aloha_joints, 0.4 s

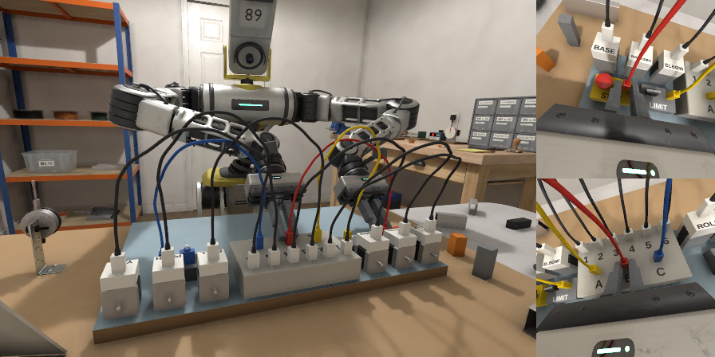R joints 86 18 -105 99 -149 72 95, 555 -13 79, 77 5 -64, 6 -100 0, 13. L joints 88 49 -111 117 -157 66 96, 530 200 64, 77 6 -63, 8 -100 0, 16. Torso joints 312. Base. Camera 1002 -168 285, -94 25 -22, 25 97 3
[1.536, 0.854, -1.945, 2.037, -2.735, 1.152, 1.683, 0.15, 1.508, 0.314, -1.830, 1.729, -2.599, 1.253, 1.663, 0.12, 0.312, 0.000, 0.000, 0.000]

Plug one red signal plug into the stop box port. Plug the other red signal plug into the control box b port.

[1.540, 0.853, -1.939, 2.043, -2.723, 1.166, 1.684, 0.23, 1.512, 0.317, -1.826, 1.735, -2.592, 1.258, 1.659, 0.23, 0.313, 0.000, 0.000, 0.000]
